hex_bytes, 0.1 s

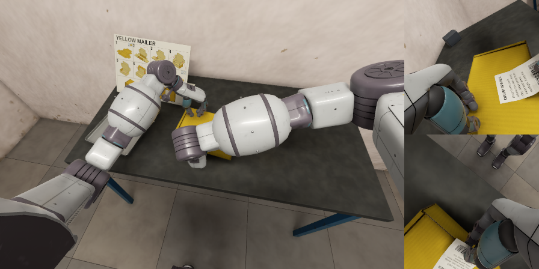R -1 634 404, 11 49 86, -7 87 -49, 0, tips 22 46 153, 30 63 155, 6 64 154. L -31 635 576, -1 100 0, -98 -1 -20, 12, tips 22 -42 153, 30 -74 154, 6 -74 154. Base. Head 11 54. Camera 1518, 0 81 58, 100 0 0

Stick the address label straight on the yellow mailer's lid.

8047F38027937F57FBFFF7F780F7FB800800800800800800800800800800800800E14800800800800800800800800800800800800800800
